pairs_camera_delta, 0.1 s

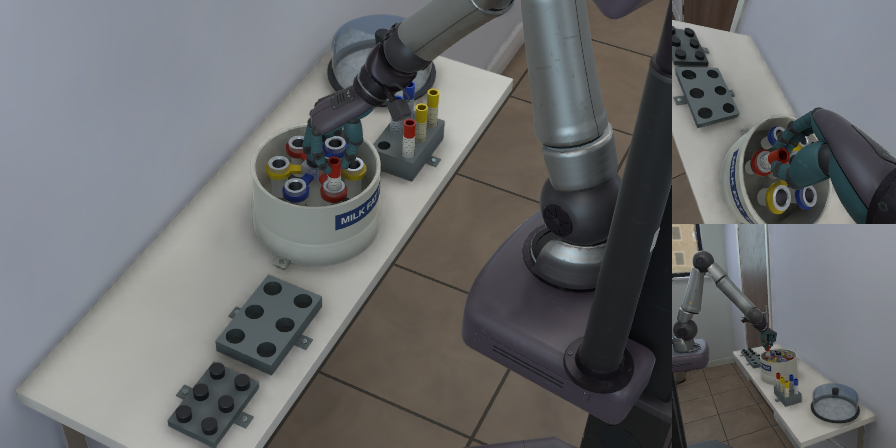R -3 -98 1772, -1 71 70, -99 7 -8, 13, tips 15 31 124, 24 59 125, 6 60 125, -10 42 56, -22 42 51. Base. Camera 1365, 0 -71 -71

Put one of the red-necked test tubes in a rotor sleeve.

position x=+1 y=+6 z=+6 rotation rx=+0.1 ry=-0.1 rz=+0.0 grip=-13 thumb thumb_x=+1 thumb_y=+11 thumb_z=-3 index index_x=-1 index_y=-6 index_z=-2 middle middle_x=+0 middle_y=-7 middle_z=-3 ring ring_x=+0 ring_y=+0 ring_z=+0 little little_x=+0 little_y=+0 little_z=+0 | base forward=+0 left=+0 turn_left=+0.0
